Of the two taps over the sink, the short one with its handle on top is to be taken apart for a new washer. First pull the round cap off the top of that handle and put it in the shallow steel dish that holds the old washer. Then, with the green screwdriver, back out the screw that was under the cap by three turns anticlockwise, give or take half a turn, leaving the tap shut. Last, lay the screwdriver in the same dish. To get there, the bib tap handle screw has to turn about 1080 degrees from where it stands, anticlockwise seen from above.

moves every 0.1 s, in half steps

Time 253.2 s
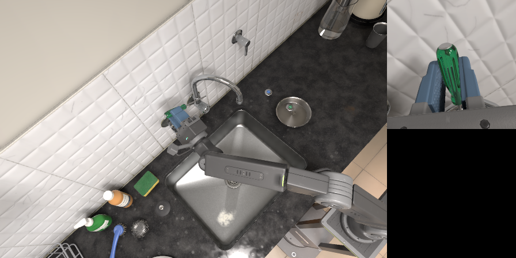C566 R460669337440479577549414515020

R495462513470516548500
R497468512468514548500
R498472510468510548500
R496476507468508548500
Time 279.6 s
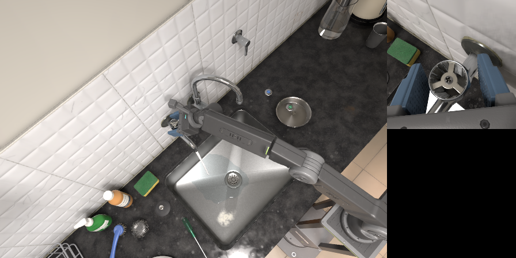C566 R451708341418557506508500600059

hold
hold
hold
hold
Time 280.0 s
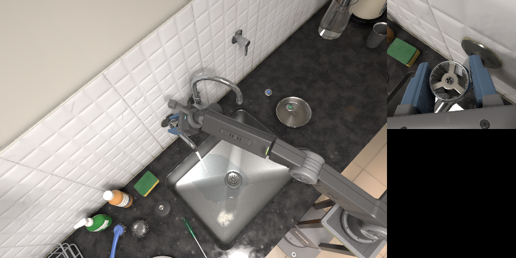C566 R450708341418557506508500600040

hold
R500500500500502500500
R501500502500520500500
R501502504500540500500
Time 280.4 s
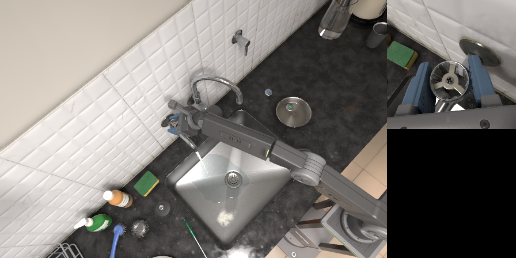C566 R451708342419557514517500599040

R502502507500548500500
R503502505500546500500
R503502505500542500500
R503500505500540500500
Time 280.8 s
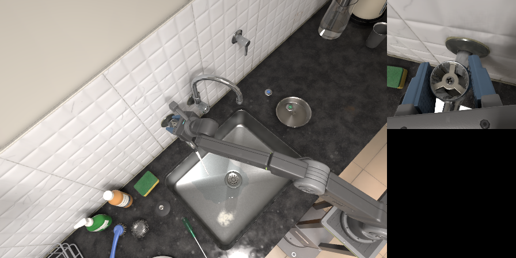C566 R451708343428557539547500588040

R503502505498540500500
R503502503498544500500
R503502503500550500500
R503500503502552500500
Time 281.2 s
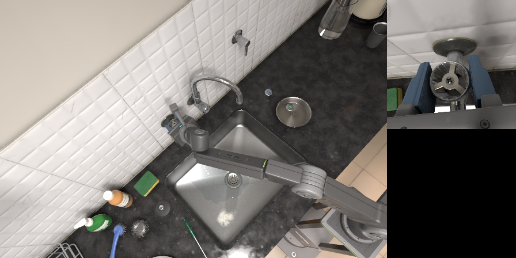C566 R452708343444557560573500568040

R503500503500554500500
R503500503500552500500
R503500503500548502500
R502500500500532502500
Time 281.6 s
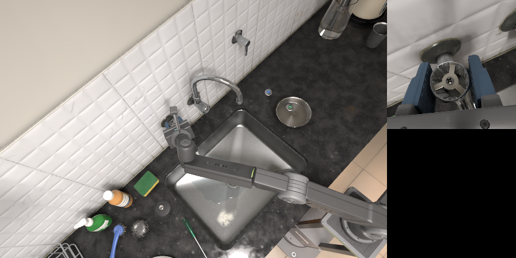C566 R452708344468557576592500539040

R500500500500514500512
hold
hold
hold
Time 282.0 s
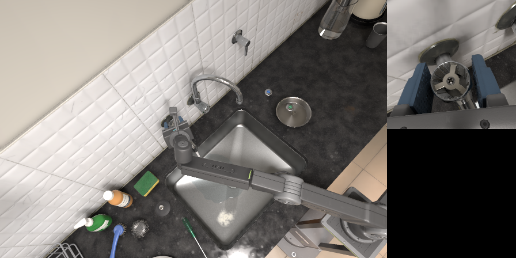C566 R452708344470557577593500536052

hold
hold
R500500500500496500500
R498500500500480500500
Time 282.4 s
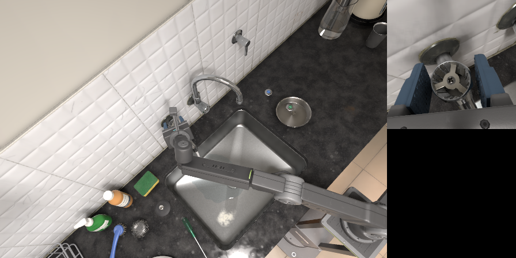C566 R452708344468557576592500539053

R496500499500462500500
R497500497498448500500
R497500495498442500500
R497500495500444500500
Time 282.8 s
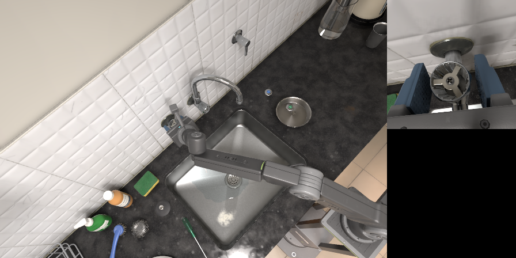C566 R451708343443558559572500569053

R497500495500452500500
R497500497500458500500
R499500498500460500500
R499500496500460500500
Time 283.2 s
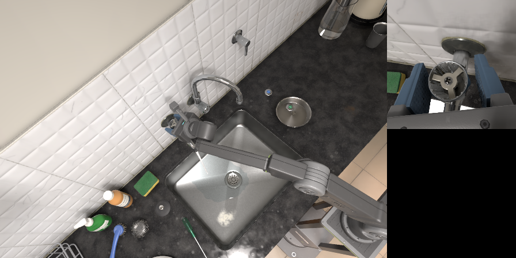C566 R451708343428557539548500588053

R497500495500460500500
R497502495500458498500
R498502493500450498500
R498498493500448500500
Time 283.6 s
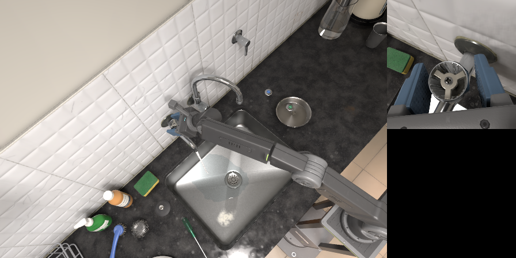C566 R451708342420558514518500598053

R499500494500466502500
R501500496500486500484
hold
R500500500500500500500
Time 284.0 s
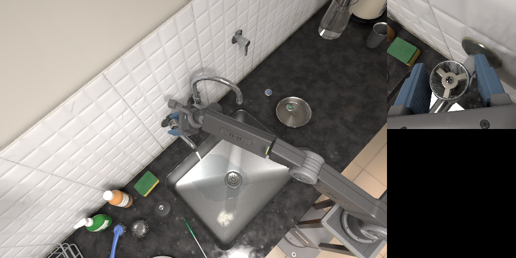C566 R451708341418558506507500600053

hold
hold
hold
R500500502500506500500
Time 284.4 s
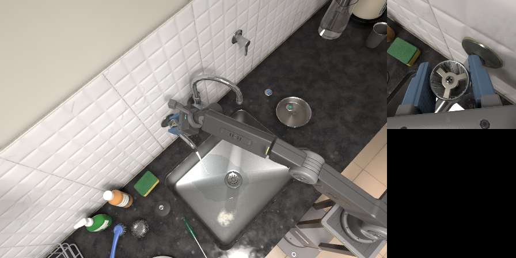C566 R451708341418557506507500600040

R499502504500526500500
R501502506500542500500
R502502507500548500500
R502502507500546500500
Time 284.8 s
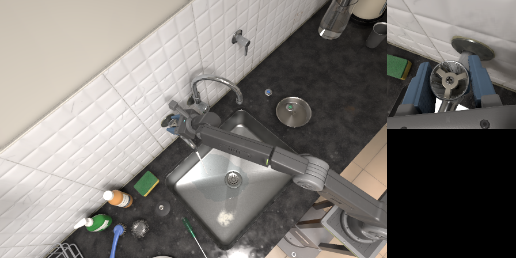C566 R451708342423557529535500594040

R502500507500542500500
R503500505500540500500
R503500505500542500500
R503502505500546500500
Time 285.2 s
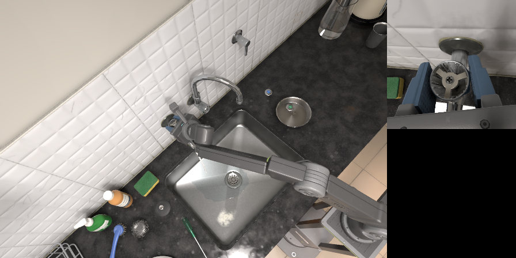C566 R451708343436558550561499579040

R503500505500550500500
R503500505500552502500
R503500505500552502500
R503500505500552502500
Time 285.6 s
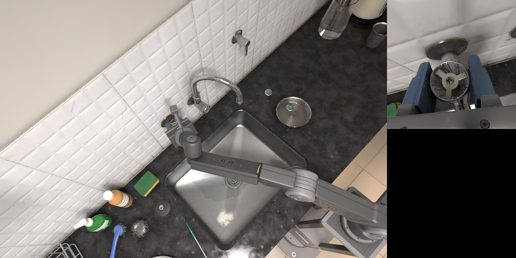C566 R452708344458557570586500552040

R503500503500546500500
R502500500500528500500
R500500500500510500512
hold
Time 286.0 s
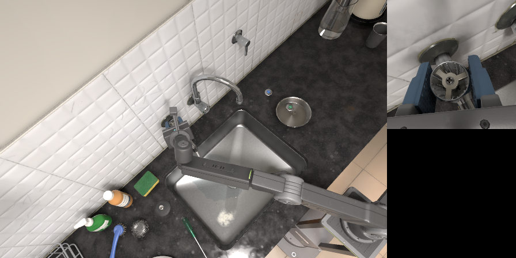C566 R453708344470557577593500536040

hold
hold
hold
hold
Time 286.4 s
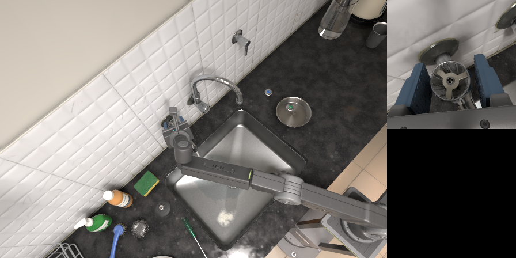C566 R452708344470557577593500536052

R500500500500494500500
R498500500500476500500
R496498499500458500500
R497500497500448500500
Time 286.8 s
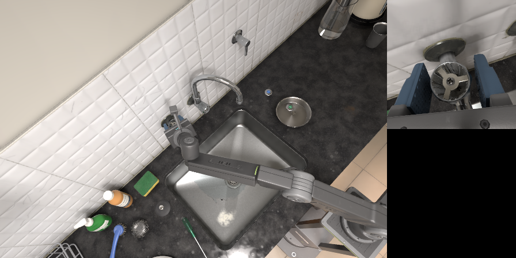C566 R452708344455557569584499555052

R497500495498442500500
R497500495498444500500
R497498497500452500500
R497500495500458500500
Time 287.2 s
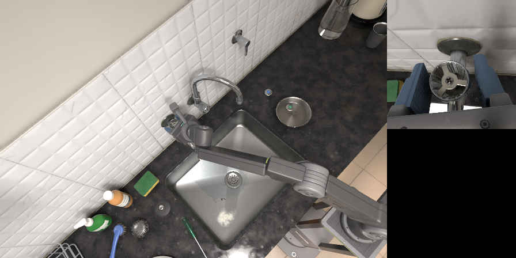C566 R451708343434558548558500581052

R499500498500462500500
R497500495500462500500
R497502495500460500500
R497502495500456498500
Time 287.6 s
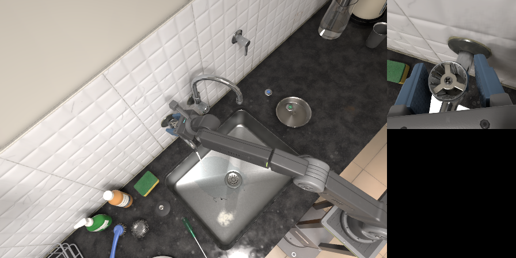C566 R451708343424557530537500593052

R498502493500448498500
R498500491500450500500
R499498496500470502500
R500498498500490500485
